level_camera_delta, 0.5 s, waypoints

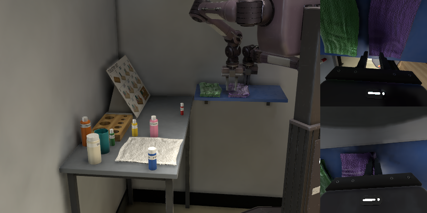R 502 587 2121, 1 98 21, 99 2 -14, 4. L 378 561 1940, 1 100 6, 99 0 -14, 34. Base. Camera 688, -1 32 95, 100 2 0

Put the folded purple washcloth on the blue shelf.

R500500500500500500496 L493510519505500499492 B500500500
